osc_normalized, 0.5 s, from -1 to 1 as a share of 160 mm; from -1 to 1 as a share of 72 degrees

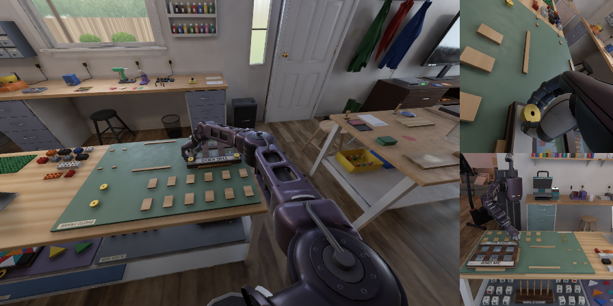R 654 -250 60, 0 0 -100, 82 58 0, 20, tips 13 21 104, 21 54 105, 6 53 105, -8 35 47, -18 35 43. Base. Camera 117 -56 564, 59 -48 -65, -63 -77 0

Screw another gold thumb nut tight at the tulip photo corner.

[-0.007, -0.007, -0.005, -0.002, 0.005, -0.492, 0.87, 0.000, 0.000, 0.000, 0.000, 0.000, 0.000, 0.000, 0.000, 0.000, 0.000, 0.000, 0.000, 0.000, 0.000, 0.000, 0.000, 0.000, 0.000]
